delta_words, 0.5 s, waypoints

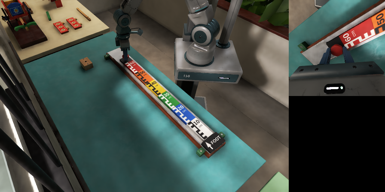R -112 712 924, -1 100 1, 18 1 -98, 36. Base. Camera 785, 0 75 66, 100 1 0

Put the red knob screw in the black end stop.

R down 3 tipnear 1 tipright 1 close 36 B500500500
